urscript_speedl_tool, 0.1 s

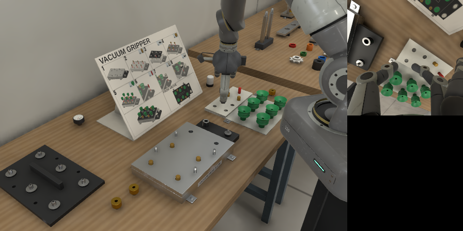R 188 619 1060, 1 100 1, 15 -1 99, 34, tips 0 -30 175, 30 125 157, 0 27 178, -30 125 157. Base. Camera 1510, 0 56 83, 100 0 0

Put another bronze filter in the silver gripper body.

speedl(in_tool([-0.041, 0.247, 0.019, 0.03, -0.01, 0.15]), a=5)
rq_move(197)
set_thumb([0.000, 0.000, 0.000])
set_index([0.000, 0.000, 0.000])
set_middle([0.000, 0.000, 0.000])
set_ring([0.000, 0.000, 0.000])
set_base([0.000, 0.000, 0.00])
